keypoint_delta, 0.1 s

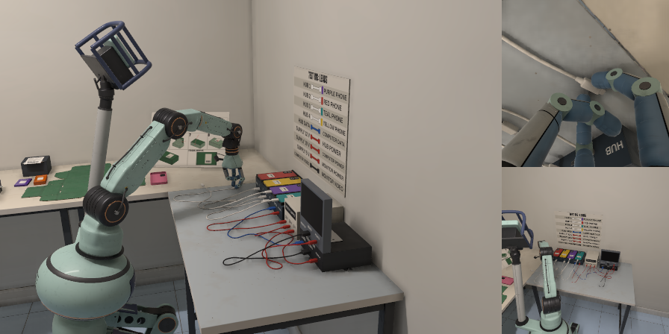R -94 694 1935, 0 100 0, 90 0 44, 26, tips 0 28 102, 16 7 143, -17 7 143. Base. Camera 710, -1 30 95, 100 2 0

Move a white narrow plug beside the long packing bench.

R497469478513502510501499500t500481516i502502495m498502495
